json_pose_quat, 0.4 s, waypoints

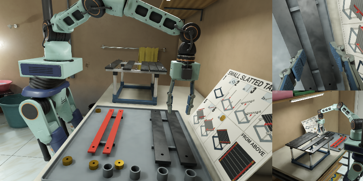R 632 -271 118, 0 0 -100, 100 -1 0, 58. Base. Camera 474 -890 362, -2 96 -28, 100 4 5
{"arm": {"position": [0.632, -0.271, 0.118], "rotation": [0.002, -0.712, -0.703, -0.001], "gripper": 0.058}, "base": [0.000, 0.000, 0.000]}

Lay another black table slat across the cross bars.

{"arm": {"position": [0.632, -0.271, 0.044], "rotation": [-0.001, -0.712, -0.703, 0.003]}}
